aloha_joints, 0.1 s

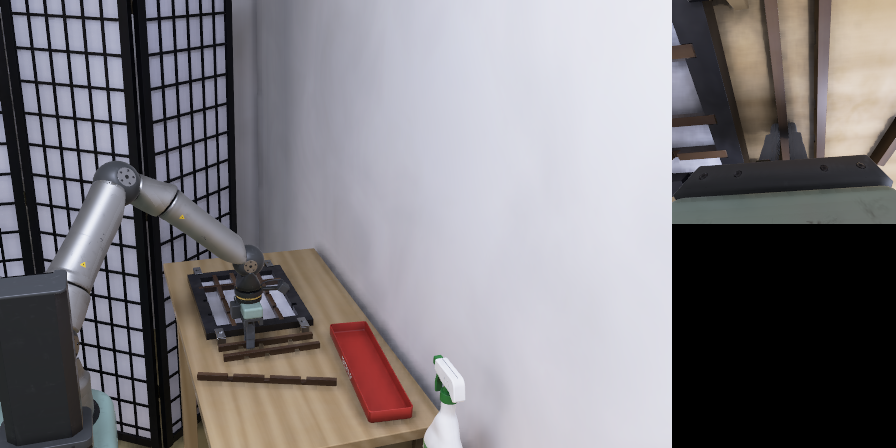R joints 25 50 -45 102 46 48 -2, 322 -444 11, 0 0 -100, -100 0 0, 11. Torso joints 483. Camera -1236 -128 938, 88 -30 -36, -32 -95 3
[0.444, 0.872, -0.778, 1.775, 0.800, 0.844, -0.040, 0.10, 0.483]

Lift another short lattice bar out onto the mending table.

[0.444, 0.873, -0.776, 1.774, 0.802, 0.843, -0.039, 0.27, 0.483]
